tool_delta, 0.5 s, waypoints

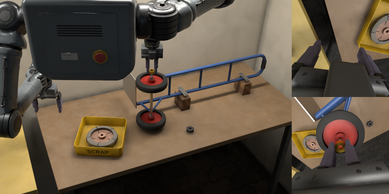R 30 912 1493, 0 100 0, 100 0 0, 25. L -426 1026 1347, 0 100 0, 100 0 -1, 94. Base. Camera 1242, 0 58 81, 100 0 0

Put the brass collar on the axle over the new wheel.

R501500523500500500475 L500500500 B500500500
